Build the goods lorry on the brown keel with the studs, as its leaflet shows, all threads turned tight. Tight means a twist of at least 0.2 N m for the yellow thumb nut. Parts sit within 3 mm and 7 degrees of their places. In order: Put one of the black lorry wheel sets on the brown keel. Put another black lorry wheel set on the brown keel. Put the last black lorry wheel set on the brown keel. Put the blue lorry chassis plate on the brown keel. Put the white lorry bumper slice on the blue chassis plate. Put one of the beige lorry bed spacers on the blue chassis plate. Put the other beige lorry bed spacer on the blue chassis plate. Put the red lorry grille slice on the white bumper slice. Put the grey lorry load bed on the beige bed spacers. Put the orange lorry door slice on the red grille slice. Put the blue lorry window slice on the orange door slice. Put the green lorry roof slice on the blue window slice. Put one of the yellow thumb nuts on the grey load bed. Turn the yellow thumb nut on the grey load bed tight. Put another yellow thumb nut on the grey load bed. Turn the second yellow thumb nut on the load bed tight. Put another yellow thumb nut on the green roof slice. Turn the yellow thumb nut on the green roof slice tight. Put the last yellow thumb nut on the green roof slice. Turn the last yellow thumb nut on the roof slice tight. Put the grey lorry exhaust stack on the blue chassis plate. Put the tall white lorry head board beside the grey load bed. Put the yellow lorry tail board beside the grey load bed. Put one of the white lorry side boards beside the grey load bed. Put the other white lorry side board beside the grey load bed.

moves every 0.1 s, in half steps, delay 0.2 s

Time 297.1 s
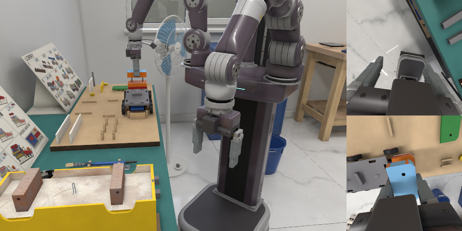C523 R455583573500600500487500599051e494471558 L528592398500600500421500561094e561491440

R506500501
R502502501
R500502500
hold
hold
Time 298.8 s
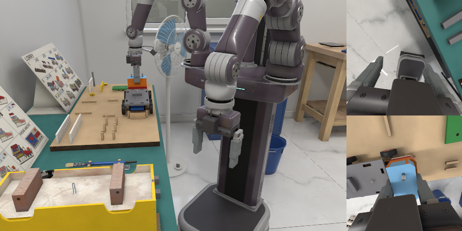C523 R455591573500600500487500599051e489475560 L528592398500600500421500561094e561491440

hold
hold
R504498500500500500500
hold
hold
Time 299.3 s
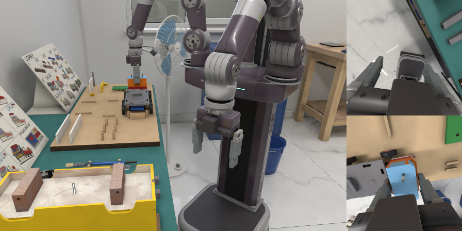C523 R455591573500600500487500599062e489475560 L528592398500600500421500561094e561491440

hold
R502480501
R502460501
R502436501
R499422506
R484434525
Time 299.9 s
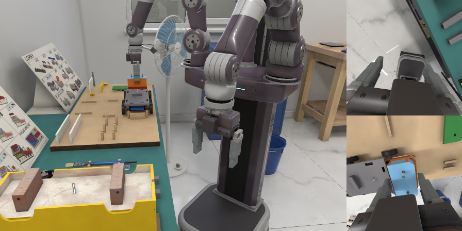C523 R455587573500600500487500599062e492473559 L528592398500600500421500561094e561491440

R465462547500500500508
R450506565
R442542572
R442562572
R444566573
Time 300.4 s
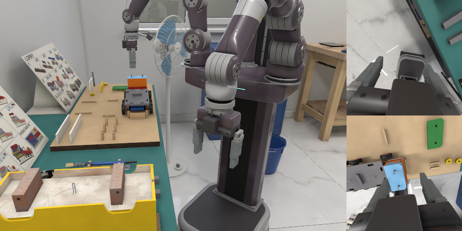C523 R448576582500600500487500599070e494470561 L529592398500600500421500561094e561491440

R446564572
R449564571
R452568564
R459570554
R474560536
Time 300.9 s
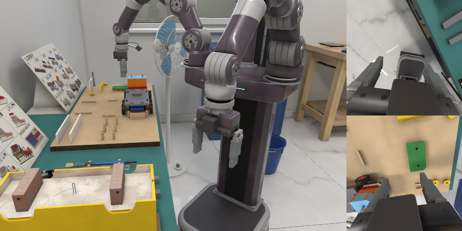C523 R433593601501600499487501599070e475487576 L528592398500600500421500561094e561491440

R489544519
R497522507
hold
hold
hold
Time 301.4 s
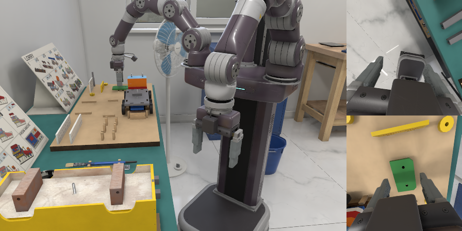C523 R426606609500600500487500599070e468501582 L528592398500600500421500561094e561491440

hold
R504512500500502500500
R504526500
R502528501
R502522501
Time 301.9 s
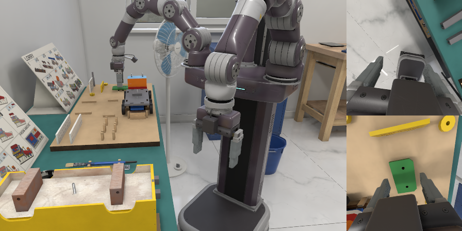C523 R426609609500600500488500599070e468501583 L528592398500600500421500561094e561491440

R503512499
hold
hold
R502496501500500500475
hold
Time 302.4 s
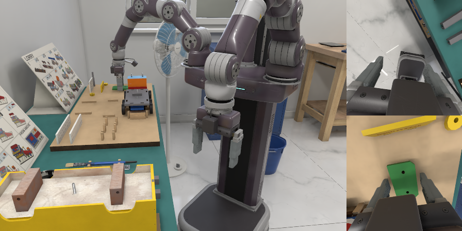C523 R426613609500600500488500599070e466505583 L528592398500600500421500561094e561491440

hold
hold
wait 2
R502484501500500500490
R504468500
R505444498
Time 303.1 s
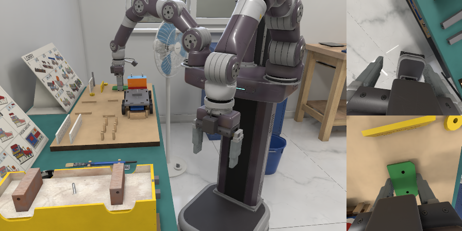C523 R426613609500600500488500599053e466505583 L528592398500600500421500561094e561491440

R507426494
R517420482
R530424465
R543434451
R552442440
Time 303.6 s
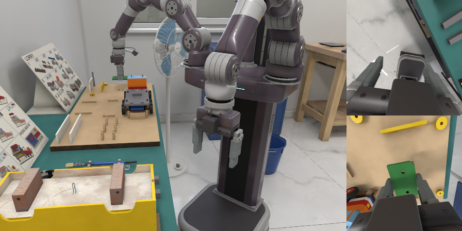C523 R429596607500600501488499599053e471494580 L528592398500600500421500561094e561491440

R556450433
R560454429
R560458429
R560460429
R559468430
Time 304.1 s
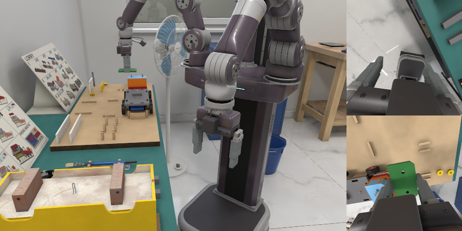C523 R442582589499600501488499599053e485477568 L528592398500600500421500561094e561491440

R557480434
R541500455
R522514477
R511512492
R503504499
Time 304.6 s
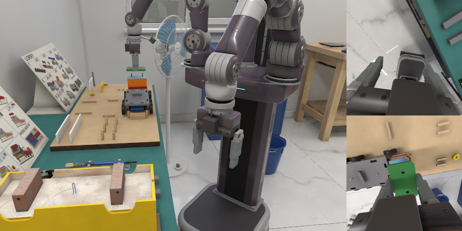C523 R454578574500600501488499599053e498469557 L529592398500600500421500561094e561491440

hold
hold
hold
R503504499
R503512499
R504516502
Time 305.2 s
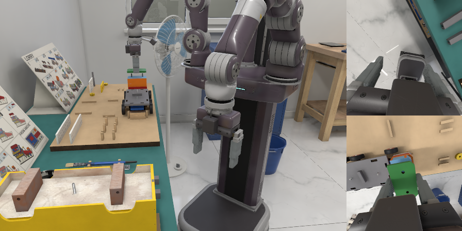C523 R455579573500600500488500599053e497469557 L528592398500600500421500561094e561491440

R501516503
R503516504
R503514504
R503506499
R502500496
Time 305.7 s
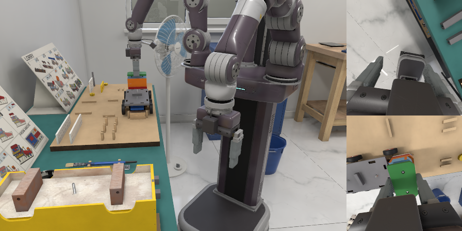C523 R455584573500600500488500599053e494471558 L528592398500600500421500561094e561491440

R501500498
R499500502
R504498502
R506500501
R505504503
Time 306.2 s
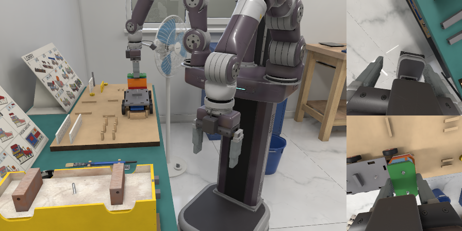C523 R455585573501600500488500599053e493472559 L528592398500600500421500561094e561491440

R501508503
R500506500
hold
hold
hold
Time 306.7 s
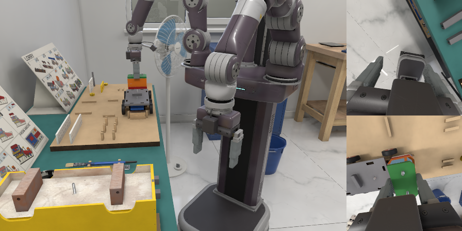C523 R455586573500600500488500599053e492472559 L529592398500600500421500561094e561491440

R502500501500500500511
hold
hold
hold
hold
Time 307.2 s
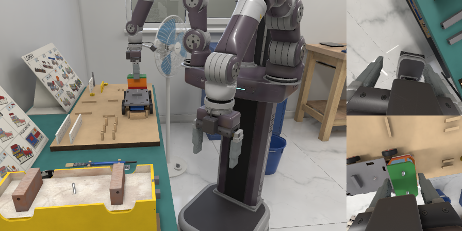C523 R455587573500600500488500599064e492472559 L528592398500600500421500561094e561491440

hold
R504480502
R504460502
R503438508500496500500
R501430521500490500500
R499458546500478500500
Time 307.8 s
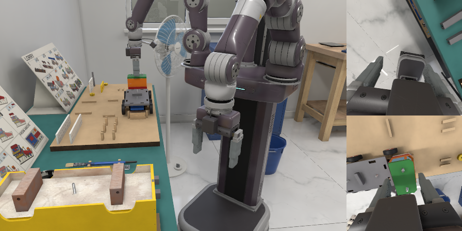C523 R455581573500600500487500599064e495470558 L528592398500600500421500561094e561491440

R496500569500468500474
R496532580500464500500
R498548581500462500500
R499554581502462501500
R499554581503462499500
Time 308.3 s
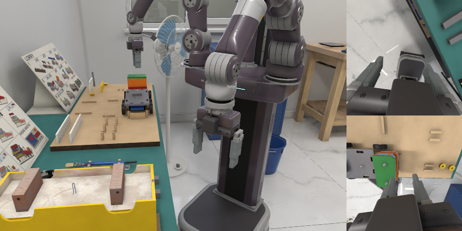C523 R454578588500600499463500593038e497470563 L528592398500600500421500561094e561491440

R499554581503462499500
R498554581502462501500
R499554579502462501500
R499556579504462502500
R499558579504464502500
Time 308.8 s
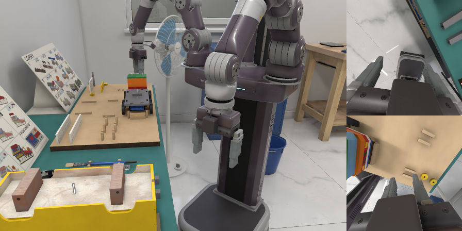C523 R453593609501600499433501574038e487481579 L528592398500600500421500561094e561491440

R499556572502466501500
R501548554502476501500
R501536531504486502500
R502518514
R503504504502498501500
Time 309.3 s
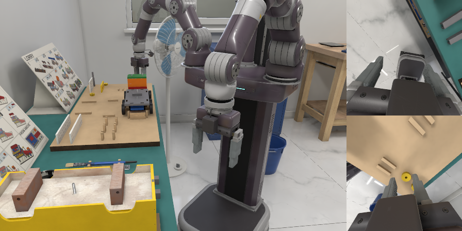C523 R452607627501600499415501553038e482496593 L528592398500600500421500561094e561491440

hold
hold
hold
R502512501
R503526499
R503528499
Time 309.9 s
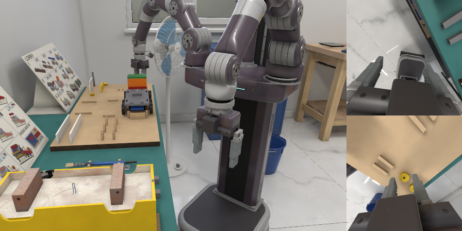C523 R452609628500600500414500551038e482498594 L528592398500600500421500561094e561491440

R503524499
hold
R503502499
hold
hold
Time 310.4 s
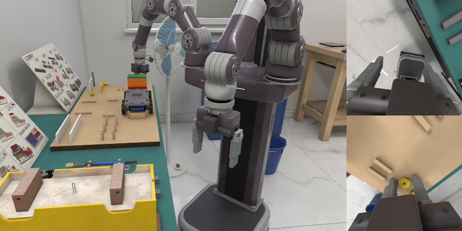C523 R452615628500600500414500551038e480502596 L528592398500600500421500561094e561491440

R502498501500500500478
hold
hold
hold
hold
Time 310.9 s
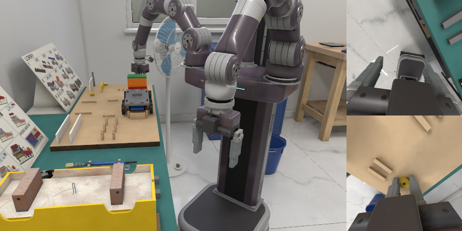C523 R452615628500600500414500551024e480502596 L528592398500600500421500561094e561491440

hold
R502482501
R502462501
R503436499
R504418497
R503410499
R501408498
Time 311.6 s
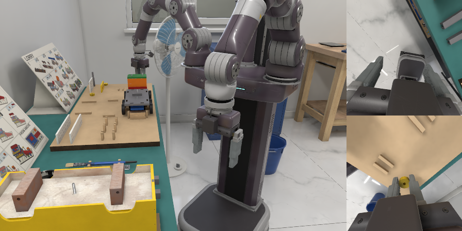C523 R452605628500600501414500551024e482497594 L528592398500600500421500561094e561491440

R502410490498494499500
R504414473498484499500
R507434443498466499500
R510456417500450500500
R512478399500440500500
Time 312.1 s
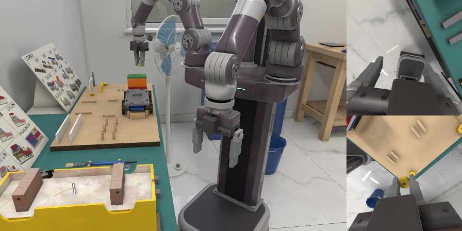C523 R453582624500600501410500544024e489482585 L528592398500600500421500561094e561491440

R511490391498434499500
R512496389496432498500
R514498390498432499500
R514498390497434501500
R513498387497434501500
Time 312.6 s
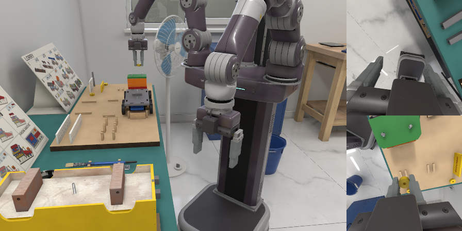C523 R455578596500600501401500487024e495472569 L528592398500600500421500561094e561491440

R513498387498432499500
R513500387496432498500
R512498389496432498500
R514498390496432500500
R514498390496432500500
